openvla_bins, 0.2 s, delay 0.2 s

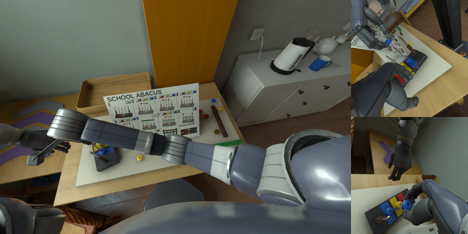R -359 92 512, 0 54 84, -84 -45 29, 22, tips 15 28 124, 24 65 126, 6 65 125, -10 42 56, -22 42 51. L -520 148 573, -1 53 85, -99 11 -8, 46, tips 15 -16 125, 24 -77 125, 6 -77 125, -10 -40 66, -22 -39 60. Base. Head -11 57. Camera 689, 0 -54 -84

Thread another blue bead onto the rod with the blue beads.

128 134 137 128 128 128 20 128 128 128 128 128 128 128 128 128 128 128 128 128 128 128 128 128 128 128 128 128 121 128 128 128 128 128 128 128 128 128 128 128 128 128 128 128 128 128 128 128 128
